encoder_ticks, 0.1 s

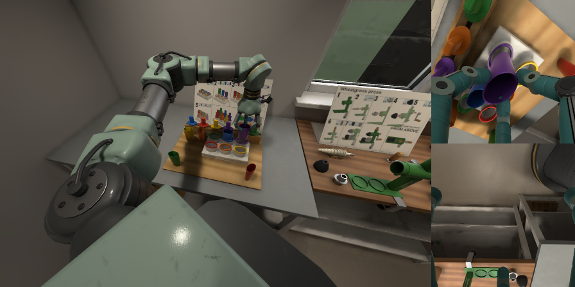R joints -1 126 -4 126 -83 78 97, 318 -411 257, 0 0 -100, 0 100 0, 142, tips 0 -82 147, 71 41 147, -71 41 147. L joints 98 45 -98 92 -118 106 -75, 535 274 171, 0 0 -100, 4 -100 0, 33, tips 0 25 146, 22 -12 147, -21 -12 146. Torso joints 357. Base. Head 41 47. Camera 85 52 591, 51 45 -74, 66 -75 0
2037,3485,2002,3480,1099,2934,3147,142,0,-82,147,71,41,147,-71,41,147,3164,2561,938,3091,704,3258,1193,33,0,25,146,22,-12,147,-21,-12,146,357,0,0,2048,2517,2585

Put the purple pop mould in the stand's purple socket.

2037,3485,2002,3479,1099,2934,3147,142,0,-82,147,71,41,147,-71,41,147,3158,2560,933,3100,691,3253,1212,18,0,21,145,13,-8,143,-15,-12,144,357,0,0,2048,2517,2585
